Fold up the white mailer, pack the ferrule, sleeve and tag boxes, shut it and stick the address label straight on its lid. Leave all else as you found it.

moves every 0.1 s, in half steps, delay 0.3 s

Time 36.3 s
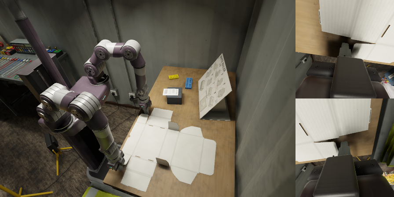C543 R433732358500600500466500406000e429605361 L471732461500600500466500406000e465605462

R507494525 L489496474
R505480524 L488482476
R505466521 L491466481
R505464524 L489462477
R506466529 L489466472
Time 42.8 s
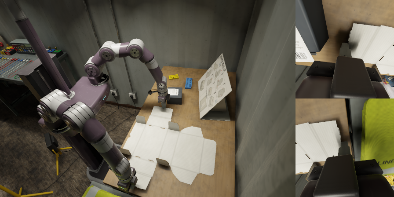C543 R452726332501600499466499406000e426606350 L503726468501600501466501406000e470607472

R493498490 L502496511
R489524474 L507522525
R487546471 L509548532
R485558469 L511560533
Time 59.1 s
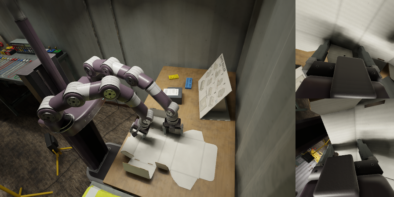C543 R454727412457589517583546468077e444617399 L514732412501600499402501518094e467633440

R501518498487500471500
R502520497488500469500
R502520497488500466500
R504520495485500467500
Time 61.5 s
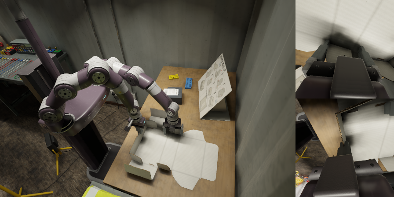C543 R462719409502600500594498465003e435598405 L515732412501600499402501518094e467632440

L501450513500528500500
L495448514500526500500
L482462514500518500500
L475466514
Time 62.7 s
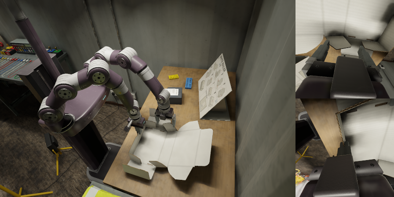C543 R460720409500600501594501465002e435598405 L503713419503600499407503536094e461606443

L456520520
L464524516
L476526512
L486526509
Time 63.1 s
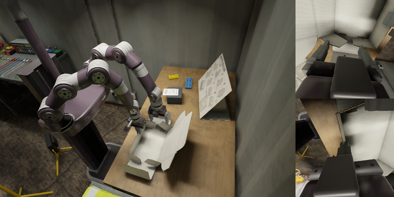C543 R460720409500600500594500465002e435598405 L494712423504600498407504536094e457598445

L491524506503500510495
L492522504
L493518502504500508495
hold
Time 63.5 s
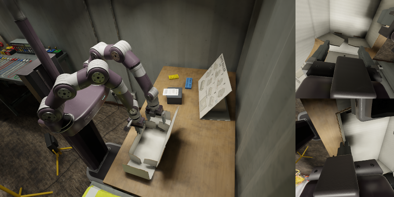C543 R460720410500600500594500465002e435598405 L490713425504600498407505536093e456597445

L497514500502498507495
hold
L496512502504500505496
hold
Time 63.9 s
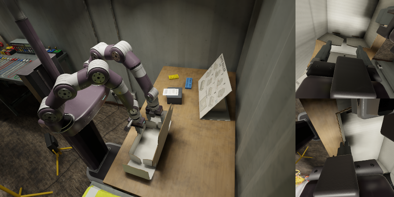C543 R461720409500600500593500464002e435598405 L489714425503600498407503537076e456598445

hold
R498498499500500500531
hold
L499512502
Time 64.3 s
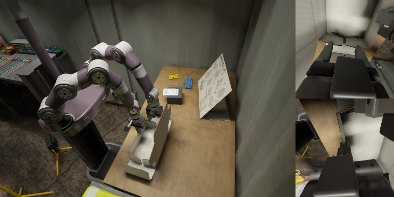C543 R461720409500600500593500464002e435598405 L489714425501600499407502537071e457598445

hold
R500496500502504501500
R498476496505514504500
R496456492509526504500
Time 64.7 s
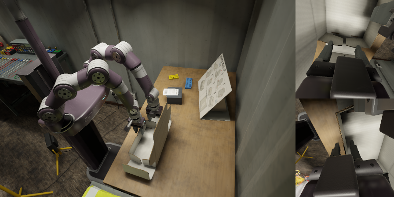C543 R461719409500600500593500464033e435598405 L489714425501600499407501537072e457598445

R492450487514532505500
R491456478514534508540 L498512499
R491464468512534507540 L498512496
R490470463512532507540 L496512492
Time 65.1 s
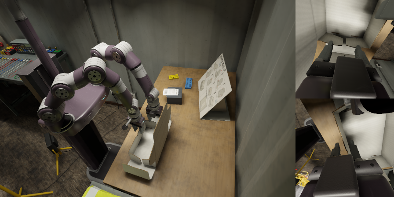C543 R460713408499600505587504452033e433594402 L489714425501600499407501537072e457598445

R488478456512532507521 L494512488
R488482449514532505500 L494514488
R488484446514532505500 L494514488
R488484446512532507500 L496514489
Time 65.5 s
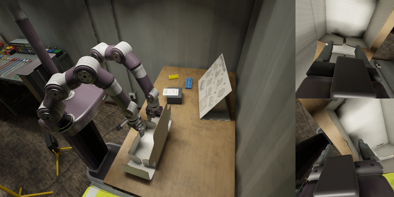C543 R458705401497599516572514432094e430587393 L489714424501600499407501536071e456598444

R489484447512532507500 L498514493
R488484449512532507500 L498514496
R489486447512534507500
R491486448512534507500
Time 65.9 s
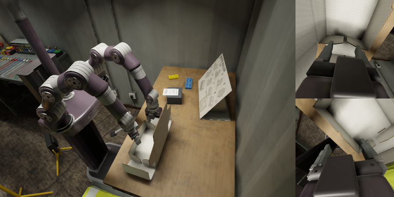C543 R455702389498596527552524418094e427585381 L488714422501600500407501536071e456599443

R496486448512532507500
R501488448512532507500
R504490448512532507500
R509490447511532506500
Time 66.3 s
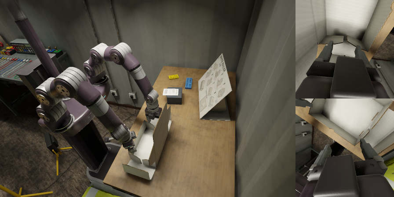C543 R453698378502593537529535411094e423584370 L488714422501600499407501536071e456599443

R514492448511532506500
R515496449514532505500
R515500449514532505500
R512502449511532506500
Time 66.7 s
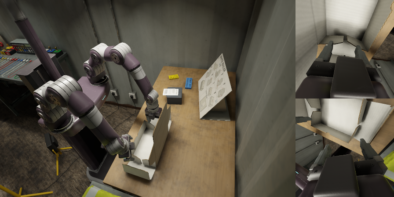C543 R455696366508589545504544410094e420585360 L488714422501600499407501537071e456599443

R508510452511532506500
R506516455511530506500
R503510472508520503500
R500502493
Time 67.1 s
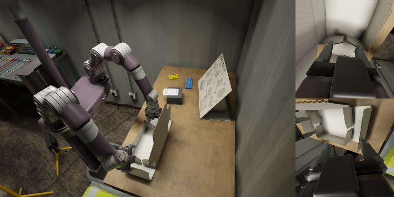C543 R457696355516585550481553417094e419590351 L488714422501600499407501537071e456599443

hold
hold
hold
hold
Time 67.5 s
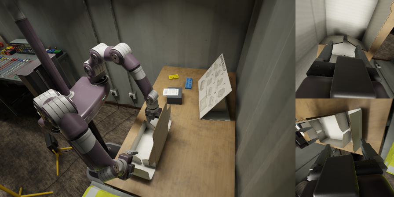C543 R458698349520583552470556423094e418594346 L488714421501600500407501536071e456599443

R503500502
hold
hold
hold
R504532505504500498500
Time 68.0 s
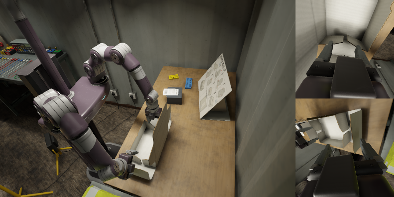C543 R458698349520583552470556423094e418594346 L488714421501600499407501536071e456599442

R507566508508500496500
R507578508510500497500
R506578509510500497500
R508578516
R508574523501500498500
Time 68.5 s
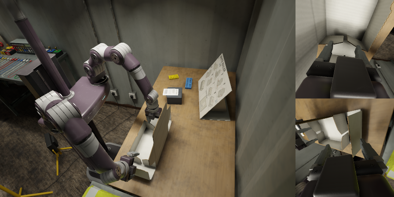C543 R459705350521581555471559424094e420601343 L488714421501600499407501537071e456599442

R508546526
R506516522
R505494516494502501500
R505484514489502504500
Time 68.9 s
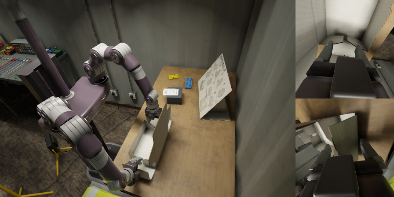C543 R461722353522578559472563427094e424616341 L488714421501600499407501537071e456599443

R507472515484500505500
R509466522484500505500
R512458531491500506500
R513454539
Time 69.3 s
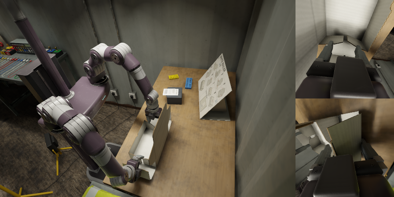C543 R462723357522580556471560425094e426615344 L488714421501600500407501537071e456599442

R516462539504500498500
R517472537508500496500
R520478537514498495500 L500512503
R523482537518498493494 L501512506
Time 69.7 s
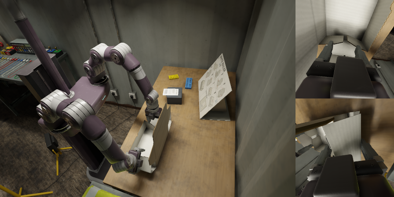C543 R464714363519585549469553421094e427604352 L488714421501600499407501536071e456599442

R519490529518500493500 L502512507
R511498518515500493465 L501512508
R503508502
R499514494500500500500 L498514503
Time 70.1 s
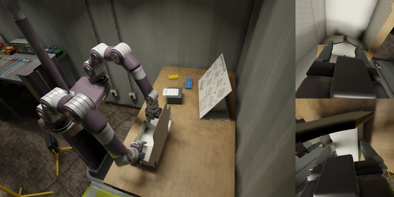C543 R468709370521580557472560426089e428602355 L488714422501600499407501537071e456599443

R496508495497502500500
R498502499
hold
hold
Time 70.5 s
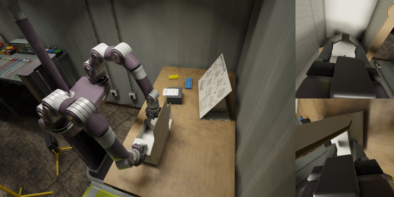C543 R470710371523576561473565429054e429605353 L488715422501600499407501537071e456599443

R501502506485500507500
R502506507469500512500
R502506507463500513500
R502508507464500516500
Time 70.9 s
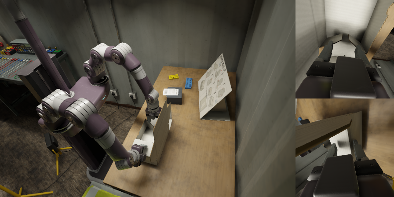C543 R469711371523576560473565429054e429606353 L488715422500600499407501537071e456599443

R502512507464500516500
R502514504463500513500
R503518502463500513500
R504522501463500513500
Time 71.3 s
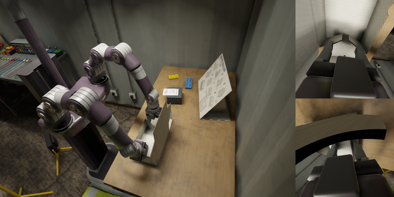C543 R470713371515591539467542415054e431600363 L488715422500600499407501537071e456599443

R504524498462500504500
R505526496465502494496
R505520496476502485500
R507514498487500481500
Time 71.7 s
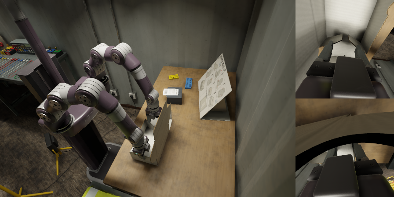C543 R470717371505599513465514408054e436599373 L488715422500600499407501537072e456599443

R507510498491500481500
R503510500493500482490
R501512498493500482490
R501516498494500481500
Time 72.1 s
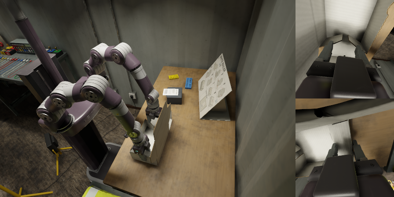C543 R471721370514599494464500407050e437600379 L488715422500600499407501537071e456599443

R501514496494500481500
R499508494495500486500e448532509 Le505510496
Re482510504
Re502500501
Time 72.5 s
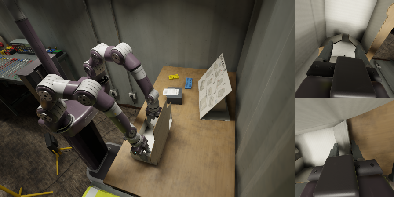C543 R472724370528596490465500406040e426607381 L488715422500600500407500537072e456599443

Re511494498 Le504508498
R497502500e514494498 Le503510500
Re511496498 Le500510500
R497500500500502500503
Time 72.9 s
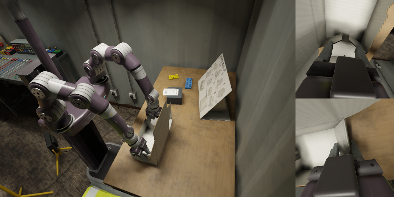C543 R472725369534593488465500406040e419611382 L488715422500600499407500537072e456599443

Re510494500 Le501510498
hold
hold
R502504497495500494489e496508502
